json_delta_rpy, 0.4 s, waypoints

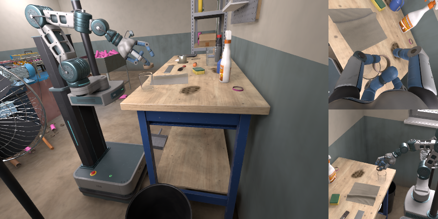R 439 -55 1058, 66 31 -69, 42 -91 0, 34, tips 0 -23 156, 48 0 158, 0 29 161, 23 0 105. Camera 747 -874 1195, -24 86 -44, 97 23 -8

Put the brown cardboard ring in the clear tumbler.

{"arm": {"position": {"x": -22.6, "y": -5.2, "z": -10.0}, "rotation": {"roll": -0.4, "pitch": 0.9, "yaw": 2.2}, "grip": 0.12, "thumb": {"thumb_x": 0.0, "thumb_y": 8.2, "thumb_z": -3.5}, "index": {"index_x": 0.5, "index_y": 0.0, "index_z": 0.2}, "middle": {"middle_x": 0.0, "middle_y": -13.2, "middle_z": -4.8}, "ring": {"ring_x": 0.1, "ring_y": 0.0, "ring_z": -0.3}}}
